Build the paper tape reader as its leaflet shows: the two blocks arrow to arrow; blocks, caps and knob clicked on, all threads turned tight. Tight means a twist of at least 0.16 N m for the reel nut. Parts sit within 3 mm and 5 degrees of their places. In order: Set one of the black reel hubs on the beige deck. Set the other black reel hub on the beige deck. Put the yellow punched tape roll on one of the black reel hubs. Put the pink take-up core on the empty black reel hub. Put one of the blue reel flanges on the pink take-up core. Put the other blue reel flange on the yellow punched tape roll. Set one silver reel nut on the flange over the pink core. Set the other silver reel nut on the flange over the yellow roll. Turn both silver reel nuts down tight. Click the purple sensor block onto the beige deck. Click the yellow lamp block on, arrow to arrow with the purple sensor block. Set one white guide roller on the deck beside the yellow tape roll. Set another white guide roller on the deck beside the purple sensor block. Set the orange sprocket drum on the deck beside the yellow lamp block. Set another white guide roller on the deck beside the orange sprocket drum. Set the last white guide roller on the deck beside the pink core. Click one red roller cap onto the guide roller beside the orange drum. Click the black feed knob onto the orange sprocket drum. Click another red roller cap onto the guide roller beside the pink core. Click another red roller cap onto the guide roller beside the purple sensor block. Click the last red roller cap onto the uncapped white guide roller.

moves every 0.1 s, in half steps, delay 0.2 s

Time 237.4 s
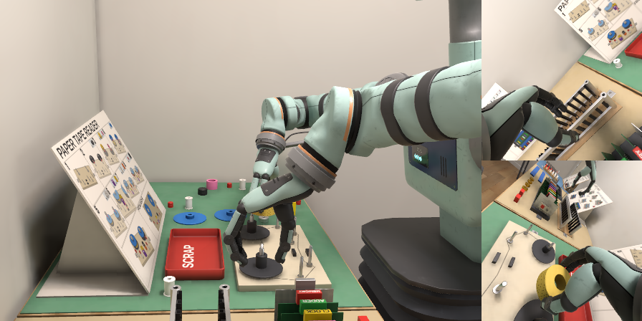C514 R516579482500600500458500409050t513506604i518568605m503568605e546543576 L510563389500600500600500509035t512485605i518437605m504437605e578499333

R498504403
R500510425
R501512453
R500506478
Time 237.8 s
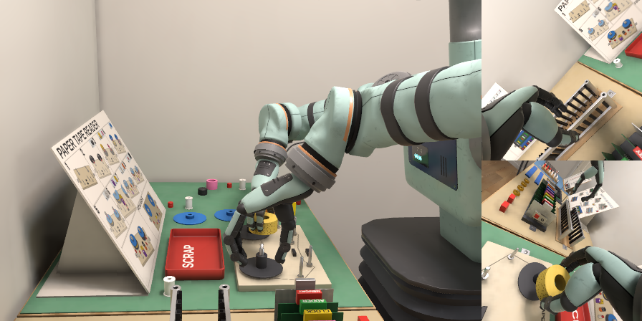C514 R515580460500600501459501409050t513506604i518568605m503568605e530550555 L510563388500600500600500509035t512485605i518437605m504437605e578499333

hold
R501498503
hold
hold
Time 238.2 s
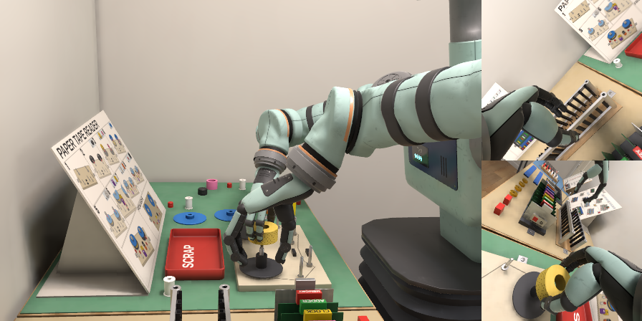C514 R514582455500600501459500409050t513505604i518568605m503568605e527552548 L510563388500600500600500509035t512485605i518437605m504437605e578499333

hold
R501498503
R502498505
hold
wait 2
